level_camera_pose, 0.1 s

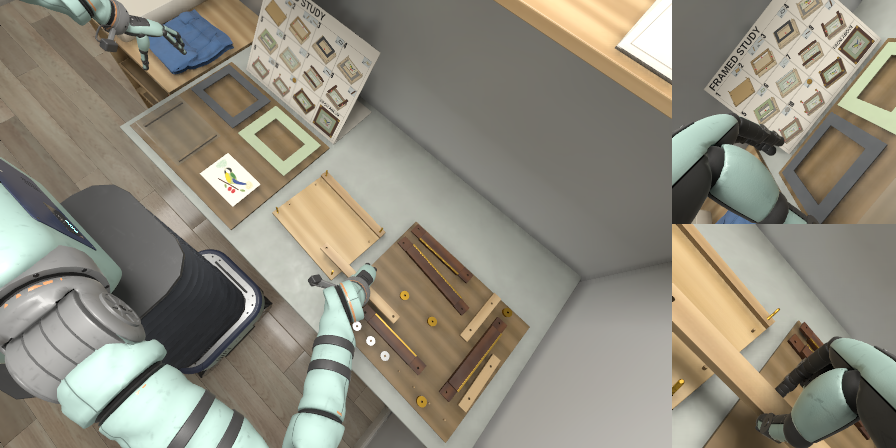R 125 784 145, 0 100 0, 70 0 71, 10, tips 13 23 104, 13 54 105, 6 37 53. L -375 626 663, 1 100 0, -78 0 -63, 81, tips 13 10 103, 18 -89 104, 3 -89 105. Base. Camera 871, 8 93 35, 100 -8 0
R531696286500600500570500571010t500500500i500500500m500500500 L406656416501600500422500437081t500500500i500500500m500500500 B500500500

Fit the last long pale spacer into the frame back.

R521696295500600500572500570000t501512497i502489497 L406657416501600500422500437081
